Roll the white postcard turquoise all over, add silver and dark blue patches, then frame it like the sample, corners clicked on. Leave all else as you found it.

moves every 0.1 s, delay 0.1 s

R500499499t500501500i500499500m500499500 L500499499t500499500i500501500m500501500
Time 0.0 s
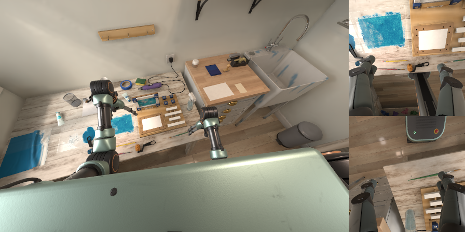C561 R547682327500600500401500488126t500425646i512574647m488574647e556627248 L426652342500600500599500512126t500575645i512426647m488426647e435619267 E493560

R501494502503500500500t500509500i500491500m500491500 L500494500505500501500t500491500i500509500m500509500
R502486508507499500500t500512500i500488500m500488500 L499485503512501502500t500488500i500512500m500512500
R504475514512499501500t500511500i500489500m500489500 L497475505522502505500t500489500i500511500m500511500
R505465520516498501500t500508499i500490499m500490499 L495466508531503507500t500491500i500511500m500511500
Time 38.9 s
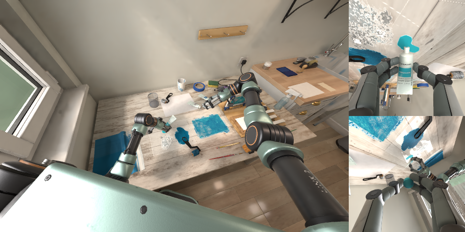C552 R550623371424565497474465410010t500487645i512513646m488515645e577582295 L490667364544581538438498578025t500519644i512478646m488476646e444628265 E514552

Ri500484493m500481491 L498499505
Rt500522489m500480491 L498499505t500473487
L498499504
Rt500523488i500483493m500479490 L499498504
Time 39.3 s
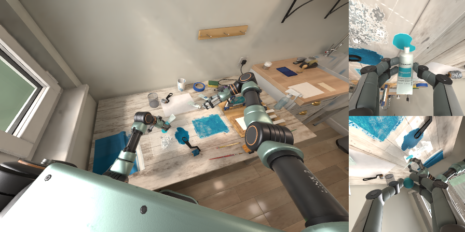C552 R550623371424565497474465410010t500487645i512513645m488515645e577582295 L489667366544581538438497578025t500519644i512478646m488476646e443627267 E514552

Ri500483492 L499498505
Rt500524487i500482492 L498499505
Rt500525487m500478490 L498499504
L497499503
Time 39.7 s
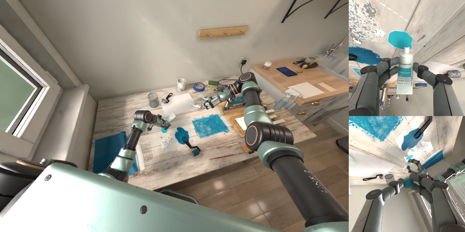C552 R550623371424565497474465410010t500487645i512513645m488515645e577582295 L488667369544581538438498578025t500519645i512478646m488476646e443627270 E514552

Rt500526486i500481491m500477489 L496499503
Rt500526485 L495499502
Ri500480491m500476488 L495498500
Rt500527485 L495498498
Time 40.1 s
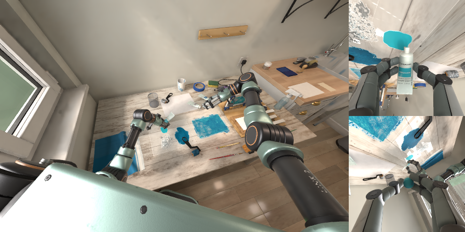C552 R550623371424565497474465410009t500488645i512513645m488515645e577582295 L487667371544581538438497578025t500519645i512478646m488476646e441626271 E514552

L495499497
L495499496
L495499495
L497499494
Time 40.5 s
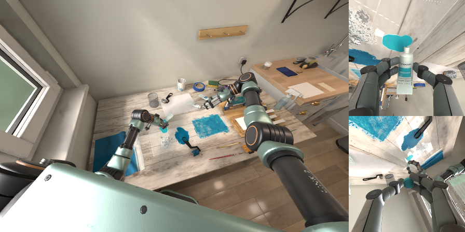C552 R550623371424565497474465410009t500488645i512513645m488515645e577582295 L485667370544581538438497578025t500519645i512478646m488476646e439627270 E514552

L499499494
L501499494
L502499493
L502499493
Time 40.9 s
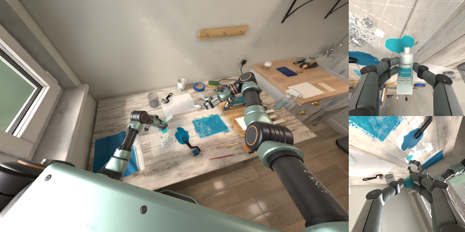C552 R550623371424565497474465410009t500488645i512513645m488515645e577582295 L484667368544581538438497578025t500519645i512478646m488476646e438627269 E514552

L502498493
L502498494
L502499494
L501499493
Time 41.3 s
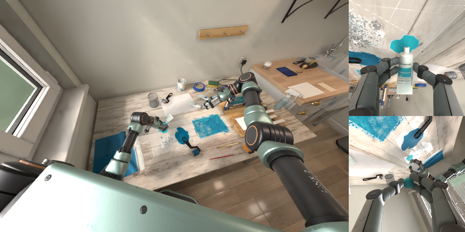C552 R550623371424565497474465410009t500488645i512513645m488515645e577582295 L485667365544581538438498578025t500519645i512478646m488476646e439627266 E514552

L501499493
L501499494
L501499494
L499499494
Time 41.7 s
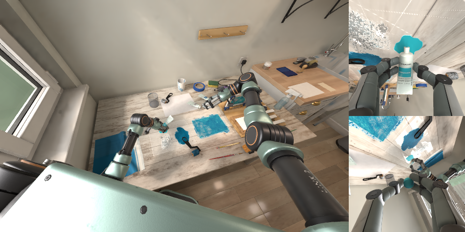C552 R550623371424565497474465410009t500488645i512513645m488515645e577582295 L485667363544581538438497578025t500519645i512478646m488476646e439628263 E514552

L497499494
L495499495
L495499497
L494498499
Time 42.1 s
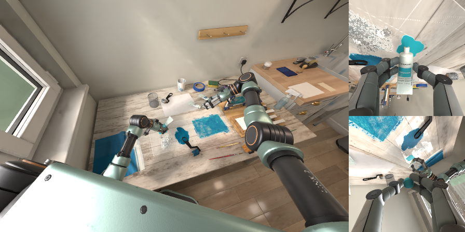C552 R550623371424565497474465410009t500488645i512513645m488515645e577582295 L484667361544581538438497578025t500519645i512478646m488476646e437628262 E514552

L494498499t500474488i500523491m500523491
L495499500
L496499502
L497499504
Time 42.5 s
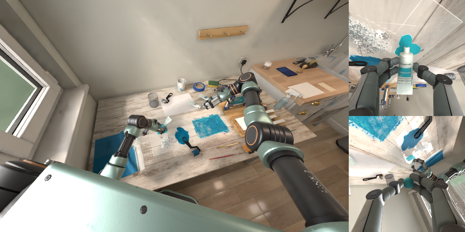C552 R550623371424565497474465410009t500488645i512513645m488515645e577581295 L482667361544581538438498578025t500519645i512478646m488477646e435627262 E514552

L498499504
L498498504
L498498505
L498499505
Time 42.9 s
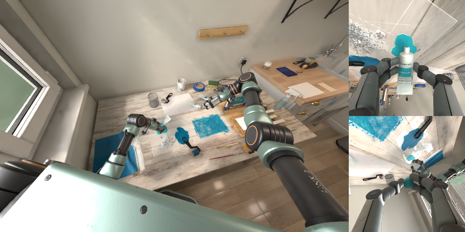C552 R550623371424565497474465410009t500488645i512513645m488515645e577581295 L481667363544581538438497578025t500519645i512479646m488477646e434627265 E514552

L498499504
L499499504
L499499505
L498499505
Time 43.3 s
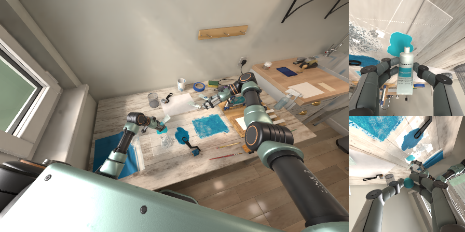C552 R550623371424565497474465410009t500488645i512513645m488515645e577582295 L480667365544581538438498578025t500519645i512479646m488477646e434627266 E514552

L498499504
L498498504
L499498504
hold
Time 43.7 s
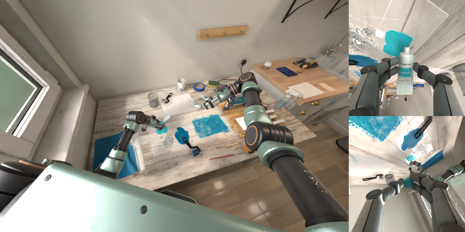C552 R550623371424565497474465410009t500488645i512513645m488515645e577582295 L479667368544581538438497578025t500519645i512479646m488477646e433626269 E514552

L500499500
hold
hold
hold
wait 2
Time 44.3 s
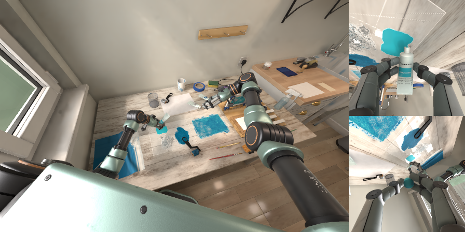C552 R550623371424565497474465410009t500488645i512513645m488515645e577582295 L479667369544581538438497578025t500519645i512479646m488477646e433626269 E514552

hold
hold
R500498498495504500500t500522489i500484493m500480491 L500500499t500478491i500518494m500519494
R500498498488510500500t500518491i500487495m500483492 Lt500481493i500516495m500516495
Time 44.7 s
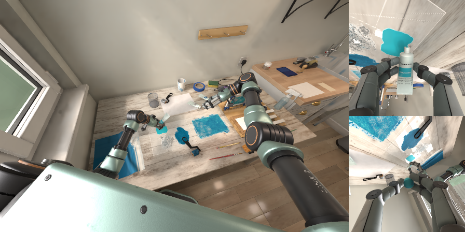C552 R550623371424565497474465410009t500488645i512513645m488515645e577582295 L479667369544581538438497578025t500519645i512479646m488477646e433626269 E514552

R500499498481517500500t500516493i500489496m500485494 Lt500484494i500514496m500514496
R500499498476521500500t500514494i500491496m500486494 Lt500485495i500513496m500513496
R499499497472524500500t500512495i500491497m500487495 Lt500486495i500511497m500511497
R499498498471525500500t500512495i500492497m500488495 Lt500487495
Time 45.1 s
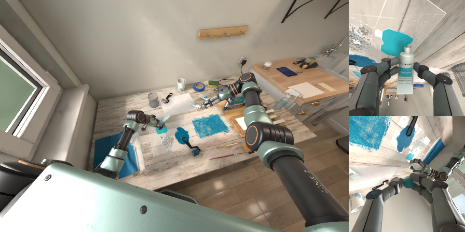C552 R550623371423564497455444430010t500487645i512514646m488515646e578581295 L479667369544581538438497578026t500521645i512478646m488477646e433626269 E514552

R499499498474523500500t500511495i500493497m500489495 Li500510497m500510497
R500499498479518500500m500489496 L500496499t500487496
R500499497484513500500t500510496i500493498 L500487499t500488496i500509497m500509497
R500498497490509500500i500494498m500490496 L501477499499500499500
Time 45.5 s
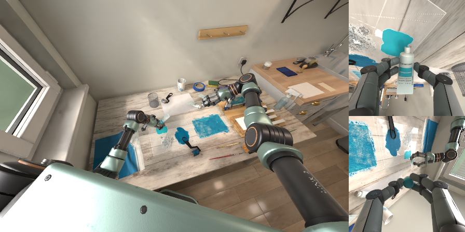C552 R550623371423563498439425474011t500487645i512514646m488515645e578583294 L479667369544581538438498578027t500521646i512478646m488476646e433626269 E514552

R500499497495505500500 L505472499495495497500
R500499498 L511471500489489493500
L520476501481480488500
L527482501474472484500
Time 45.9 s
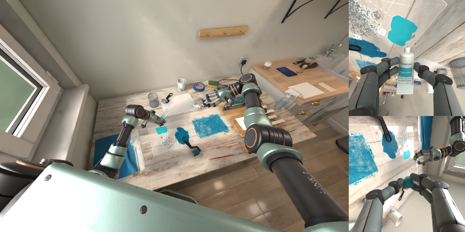C552 R550622371423563499437423487011t500487645i512514646m488515646e578584294 L482656369546582535432507573027t500521646i512478646m488476646e434625273 E514552

L531485501471468484500
L532486501469467485500
L532486501468467486500
L532486501467468488500
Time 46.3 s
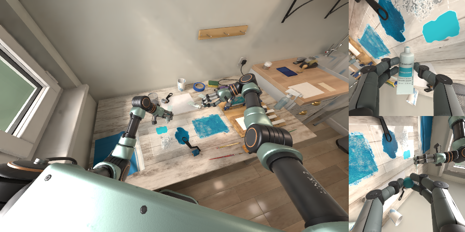C552 R550623371423563499437423487011t500487645i512514646m488515646e577583294 L494649369552583522415547524027t500521646i512478646m488476646e445623282 E514552

L533485501466467490500i500509498m500509498
L532486501466467491500
L533485500465467493500
L532486500464468495500
